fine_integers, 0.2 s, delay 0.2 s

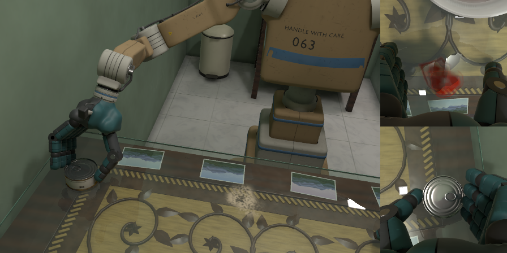R 628 -594 47, 52 -20 -83, -13 -98 15, 76, tips 0 -52 180, 43 50 183, 14 50 183, -14 50 183, -43 50 183. L 665 242 30, 0 0 -100, 0 -100 0, 156, tips 0 97 180, 43 -93 183, 14 -93 183, -14 -93 183, -43 -93 183. Camera 1329 -220 724, -81 -12 -58, -18 98 5
62828,-59363,4682,28395,-1260,8200,7593,0,-5214,17986,4273,4960,18319,1425,4953,18318,-1424,4970,18320,-4273,4953,18318,66528,24194,2987,-31395,-7,34,15640,0,9663,18022,4273,-9339,18342,1424,-9339,18342,-1424,-9339,18342,-4273,-9339,18342

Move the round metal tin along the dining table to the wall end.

62764,-59225,4545,28419,-1273,8200,6095,0,-3913,17886,4273,4360,18319,1424,4354,18318,-1424,4370,18319,-4273,4353,18318,66532,24181,2984,-31408,-7,15,15640,0,9663,18022,4273,-9340,18342,1424,-9340,18342,-1424,-9340,18342,-4273,-9340,18342
